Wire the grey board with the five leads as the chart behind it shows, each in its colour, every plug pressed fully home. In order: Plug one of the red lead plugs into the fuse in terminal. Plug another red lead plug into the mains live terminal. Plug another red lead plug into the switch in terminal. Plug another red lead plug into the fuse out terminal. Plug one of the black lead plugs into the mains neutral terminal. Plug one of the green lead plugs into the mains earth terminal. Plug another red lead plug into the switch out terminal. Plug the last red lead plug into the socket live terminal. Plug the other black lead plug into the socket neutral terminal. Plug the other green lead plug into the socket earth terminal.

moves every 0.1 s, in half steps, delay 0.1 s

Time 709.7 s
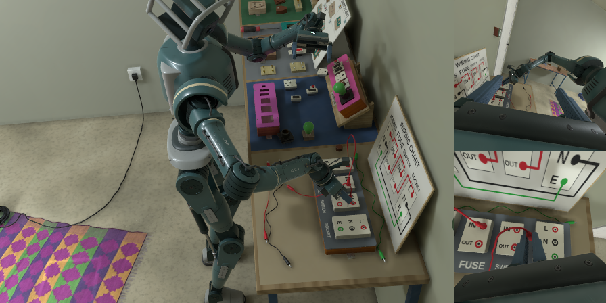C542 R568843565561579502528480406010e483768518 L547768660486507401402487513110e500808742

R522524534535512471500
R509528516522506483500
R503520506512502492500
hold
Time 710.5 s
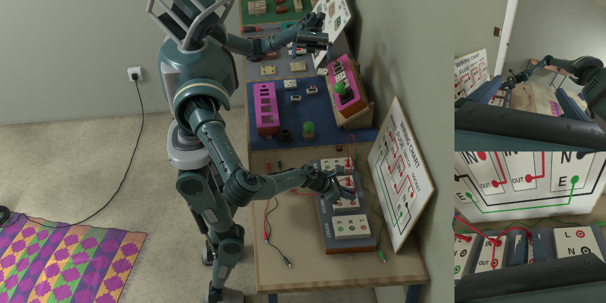C542 R573848572575564515519500402010e483776519 L547768660486507401402487513110e500808743

R500506500
R500510500501498501500
R500512500
R500510497
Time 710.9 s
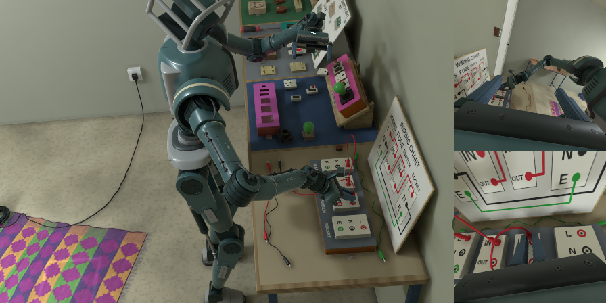C542 R573850572575565516520501402010e483777519 L547768660486507401402487513110e500808742

R499510499501500501500
R497512500
hold
hold
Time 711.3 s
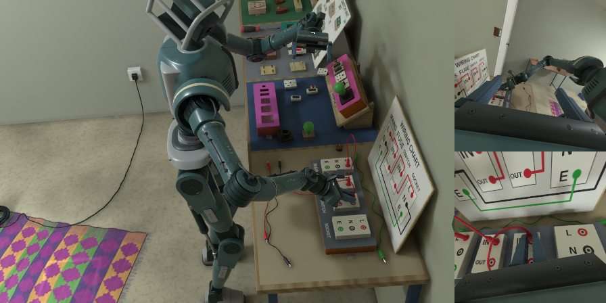C542 R573851572575564516520501402010e483777519 L547768660486507401402487513110e500808742

R499512499498500504500
R496522498500500506500
R493534495500500506500
R492542494500500508500e511506506
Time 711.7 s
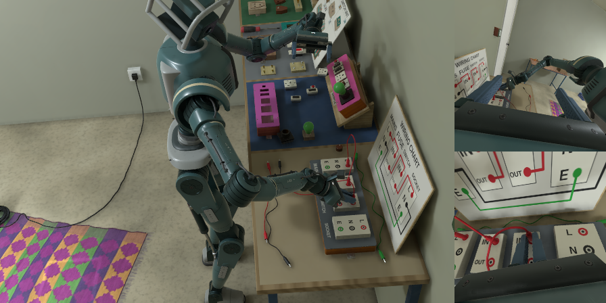C542 R573852572574565516520501402010e483778519 L547768660486507401402487513110e500808742

R490546492498502510500e514504506
R489550491498502513500
R489554491
hold
